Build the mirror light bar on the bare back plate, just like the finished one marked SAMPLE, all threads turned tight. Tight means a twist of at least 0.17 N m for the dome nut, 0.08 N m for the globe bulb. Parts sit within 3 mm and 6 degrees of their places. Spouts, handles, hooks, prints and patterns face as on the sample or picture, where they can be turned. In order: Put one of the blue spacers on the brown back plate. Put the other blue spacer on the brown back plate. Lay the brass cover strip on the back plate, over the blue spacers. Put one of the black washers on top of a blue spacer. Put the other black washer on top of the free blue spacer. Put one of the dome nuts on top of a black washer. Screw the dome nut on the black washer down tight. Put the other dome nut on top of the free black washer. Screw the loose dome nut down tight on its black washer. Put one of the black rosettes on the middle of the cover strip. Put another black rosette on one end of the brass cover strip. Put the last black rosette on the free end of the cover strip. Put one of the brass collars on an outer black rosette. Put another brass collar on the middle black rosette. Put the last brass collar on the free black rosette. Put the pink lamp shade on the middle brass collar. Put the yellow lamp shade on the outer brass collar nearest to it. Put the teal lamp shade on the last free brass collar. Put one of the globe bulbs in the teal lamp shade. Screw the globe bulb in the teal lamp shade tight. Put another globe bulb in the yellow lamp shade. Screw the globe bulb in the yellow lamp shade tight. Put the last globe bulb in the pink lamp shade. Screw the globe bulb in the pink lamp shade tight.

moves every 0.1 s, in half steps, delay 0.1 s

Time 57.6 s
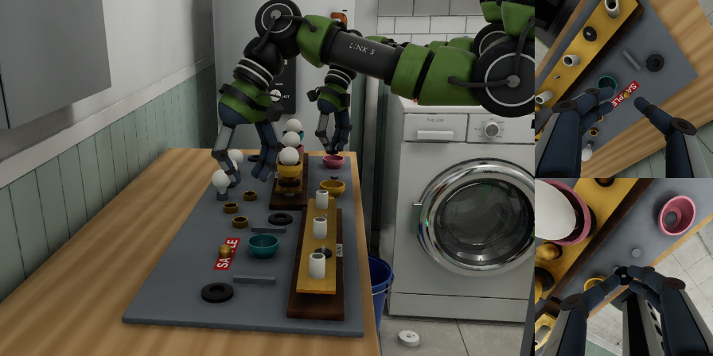C520 R539593563501600501572499569010t500486645i512513647m488514647e621531525 L491573456501600500416501446028t500523646i512478646m488478647e583530429

R483494369
R481494368498498502500
R481496370498498502500
R481496370498496502500
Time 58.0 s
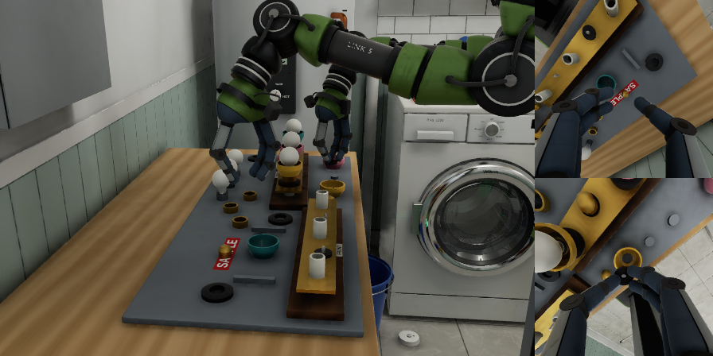C520 R536591539501600501572499570010t500486645i512513647m488514647e630529527 L490572456500600500416501446028t500523646i512478646m488478647e582530430

R479496368
R479494368
R479494368498498500500
R481494368
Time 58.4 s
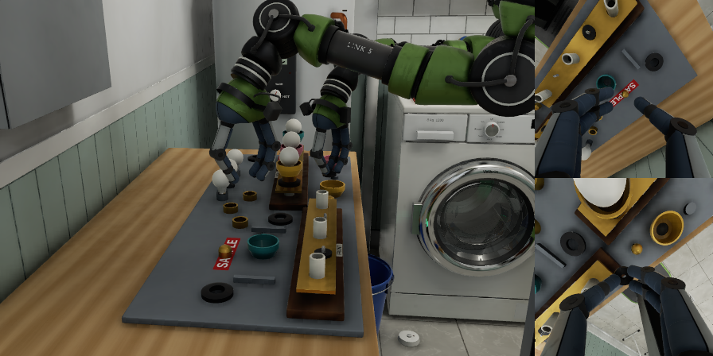C520 R532591515500600501570499571010t500486645i512513648m488514647e631529534 L490572456500600500416501446028t500523646i512478646m488478647e582530430

R479496366498498502500
R481502372498498502500
R482512385
R486522411498498500500
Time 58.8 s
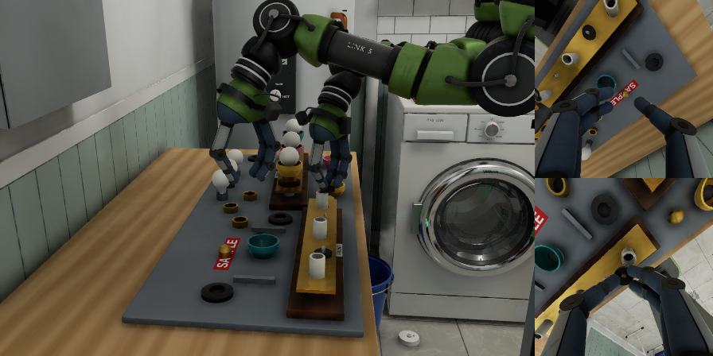C520 R528591492500600501569499572010t500486645i512513647m488514647e622531537 L490572456500600500416500446028t500523646i512478646m488478647e582530430

R492528443
R496526472
hold
hold
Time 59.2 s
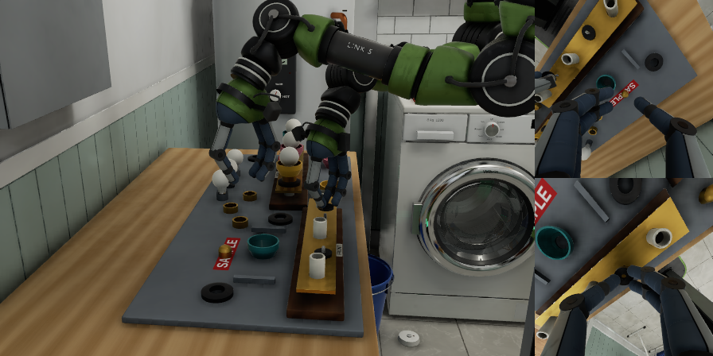C520 R526596482501600500569499572010t500486645i512513647m488514647e615531535 L490572456500600501416501446028t500523646i512478646m488478647e582530430

hold
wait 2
R502504502
R500508504
R502512504
